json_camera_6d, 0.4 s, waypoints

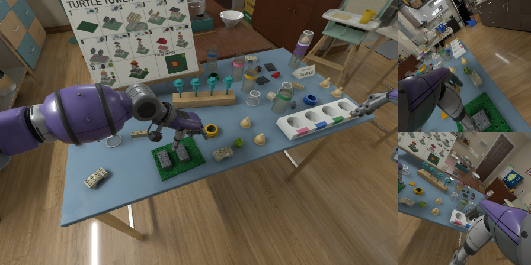R 370 -1 371, 0 61 79, -8 -79 61, 96, tips 15 -12 123, 21 106 124, 4 106 125, -13 107 122. L -26 32 576, 1 63 77, -92 31 -24, 69, tips 15 11 123, 15 -103 125, 6 -43 74, -10 -40 66. Base. Head 0 52. Camera 1314, 0 -61 -79
{"right": {"position": [0.370, -0.001, 0.371], "rotation": [-0.996, 0.067, -0.051, -0.084, -0.786, 0.612], "gripper": 0.096, "thumb": [0.015, -0.012, 0.123], "index": [0.021, 0.106, 0.124], "middle": [0.004, 0.106, 0.125], "ring": [-0.013, 0.107, 0.122]}, "left": {"position": [-0.026, 0.032, 0.576], "rotation": [0.394, 0.707, -0.587, -0.919, 0.312, -0.241], "gripper": 0.069, "thumb": [0.015, 0.011, 0.123], "index": [0.015, -0.103, 0.125], "middle": [0.006, -0.043, 0.074], "ring": [-0.010, -0.040, 0.066]}, "base": [0.000, 0.000, 0.000], "head": [0.001, 0.908]}

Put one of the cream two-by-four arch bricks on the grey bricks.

{"right": {"position": [0.370, -0.001, 0.371], "rotation": [-0.996, 0.067, -0.051, -0.084, -0.786, 0.613], "gripper": 0.096, "thumb": [0.015, -0.012, 0.123], "index": [0.021, 0.106, 0.124], "middle": [0.004, 0.106, 0.125], "ring": [-0.013, 0.107, 0.122]}, "left": {"position": [0.074, 0.042, 0.587], "rotation": [0.410, 0.716, -0.565, -0.912, 0.325, -0.250], "gripper": 0.058, "thumb": [0.015, 0.004, 0.125], "index": [0.015, -0.094, 0.125], "middle": [0.006, -0.043, 0.074], "ring": [-0.010, -0.040, 0.066]}, "base": [0.000, 0.000, 0.000], "head": [-0.001, 0.906]}
